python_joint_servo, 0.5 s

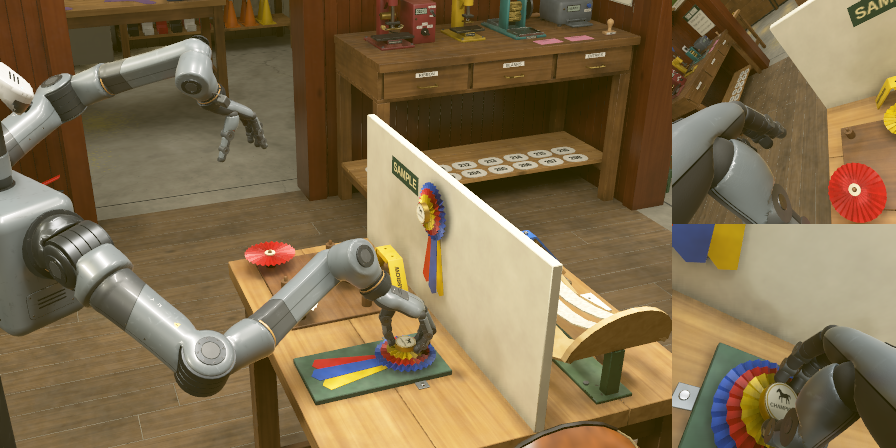R joints 8 58 0 95 29 -78 55, 556 -568 45, 0 1 -100, 68 -74 0, 37, tips 17 21 123, 26 74 124, 6 75 125, -15 69 121. L joints 103 38 -65 74 -108 88 -123, 604 -55 316, 0 0 -100, -100 0 0, 96, tips 17 13 122, 29 -106 123, 6 -107 125, -18 -107 121. Torso joints 628. Base. Camera -591 -1432 990, 67 61 -43, 67 -74 -2
right.servo_j([0.136, 1.013, -0.006, 1.663, 0.509, -1.360, 0.962])
right.gripper.move(0.037)
right.move_thumb(0.017, 0.021, 0.123)
right.move_index(0.026, 0.074, 0.124)
right.move_middle(0.006, 0.075, 0.125)
right.move_ring(-0.015, 0.069, 0.121)
left.servo_j([1.804, 0.658, -1.131, 1.285, -1.878, 1.529, -2.145])
left.gripper.move(0.096)
left.move_thumb(0.017, 0.013, 0.122)
left.move_index(0.029, -0.106, 0.123)
left.move_middle(0.006, -0.107, 0.125)
left.move_ring(-0.018, -0.107, 0.121)
torso.move(0.628)
base.move(0.000, 0.000, 0.000)

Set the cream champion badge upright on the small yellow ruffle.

right.servo_j([0.136, 1.012, -0.006, 1.662, 0.510, -1.360, 0.961])
right.gripper.move(0.044)
right.move_thumb(0.016, 0.017, 0.123)
right.move_index(0.026, 0.076, 0.125)
right.move_middle(0.006, 0.079, 0.125)
right.move_ring(-0.015, 0.073, 0.121)
